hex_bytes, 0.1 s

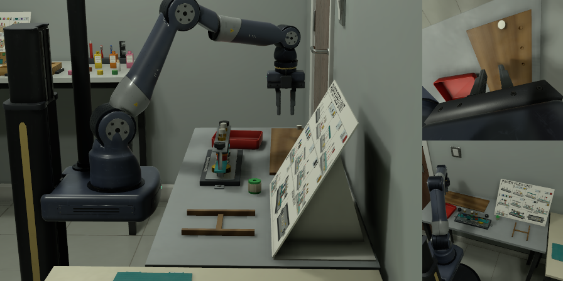R 216 484 2082, 0 100 -1, 100 0 -7, 29. Base. Camera 570, -1 27 96, 100 2 0

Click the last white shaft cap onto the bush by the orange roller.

8DA87E83E800800800BC6800800800
